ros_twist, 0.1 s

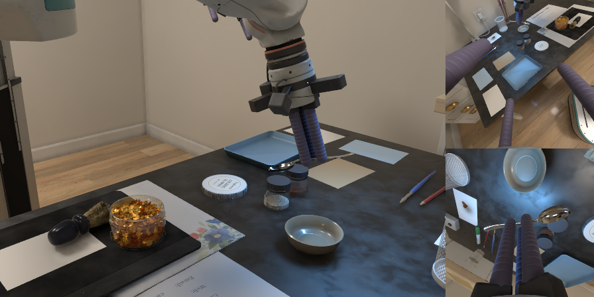R 682 -431 124, 32 -9 -94, -87 -42 -26, 12. L 567 79 308, 21 -88 -43, -97 -22 -3, 116. Camera 536 -1058 376, 0 93 -36, 100 1 2

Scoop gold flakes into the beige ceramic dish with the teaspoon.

right_twist: {linear: {x: -0.165, y: -0.063, z: 0.030}, angular: {x: -0.03, y: -0.46, z: -0.15}}
right_gripper: {position: 0.009}
left_twist: {linear: {x: 0.000, y: -0.001, z: 0.000}, angular: {x: 0.00, y: 0.00, z: 0.00}}
left_gripper: {position: 0.116}
